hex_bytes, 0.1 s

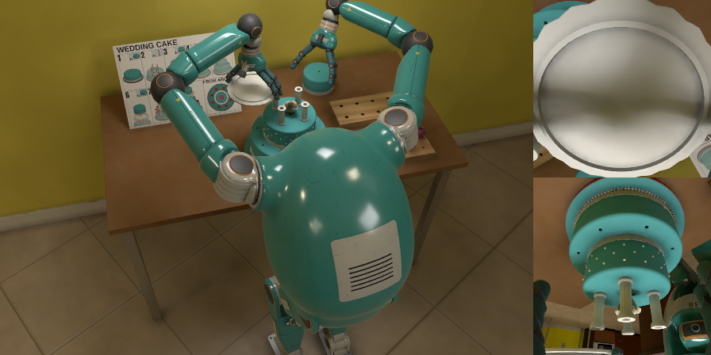R 150 1141 1446, -30 84 -45, 84 2 -54, 126, tips 0 -75 146, 12 74 146, -12 74 146. L -48 1110 1329, 1 100 3, -91 0 42, 126, tips 0 87 138, 12 -88 137, -12 -88 137. Base. Camera 2104, 0 76 65, 100 0 0

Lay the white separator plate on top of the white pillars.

8008008008008008000008008008008008008008008008007A06CF7CB7FA82E819000800800800800800800800800800800800800
